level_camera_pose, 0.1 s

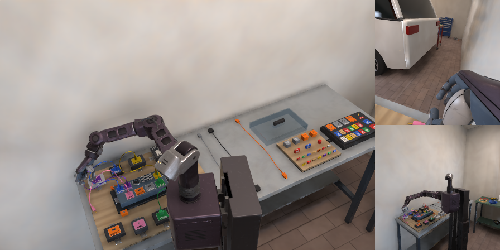R -504 1166 981, 20 83 -52, -93 0 -37, 8, tips 14 24 90, 15 54 92, 5 37 62, -8 34 55, -18 33 50. Base. Camera 1311, -4 65 75, 100 6 0
R374792495520583448407500463008t500500500i500500500m500500500r500500500l500500500 B500500500

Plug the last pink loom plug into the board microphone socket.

R372803494527583452413500451009l500500499
